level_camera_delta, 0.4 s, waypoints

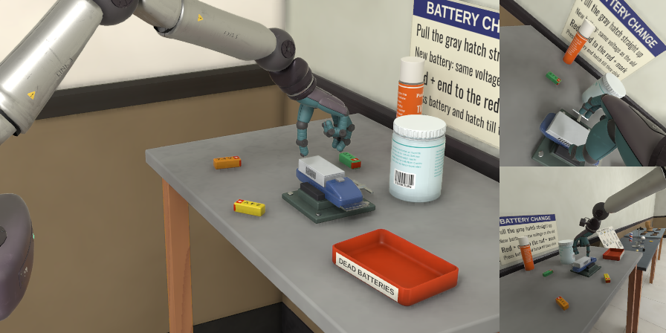R 135 552 1488, 0 100 0, 90 0 44, 60, tips 15 9 124, 24 84 125, 6 84 125, -10 40 66, -21 39 60. Base. Camera 1633, 0 37 93, 100 1 0

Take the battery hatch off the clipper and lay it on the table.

R501534500500500500501t500500500i500500500m500500500r500500500l500500500
